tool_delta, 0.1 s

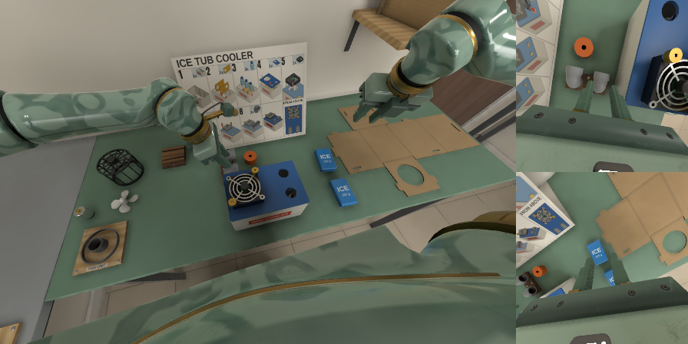R 275 303 349, 3 94 33, 99 1 -12, 30. L -94 408 292, 34 94 7, 23 -1 -97, 30. Base. Camera 518, 0 85 52, 100 0 0

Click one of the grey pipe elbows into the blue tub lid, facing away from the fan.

R500500500 L498499507500500500514 B500500500
